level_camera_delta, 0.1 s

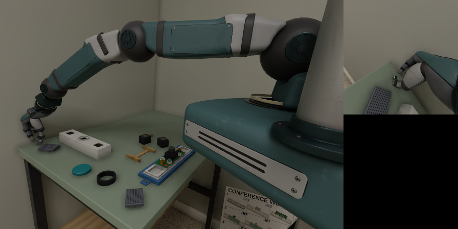R -499 306 619, 2 100 7, -96 0 27, 13, tips 15 27 124, 16 66 126, 7 44 74. Base. Camera 1133, 2 26 96, 100 -8 0

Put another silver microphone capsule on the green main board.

R499510502500500500499t500500500i500500500m500500500 B500500500
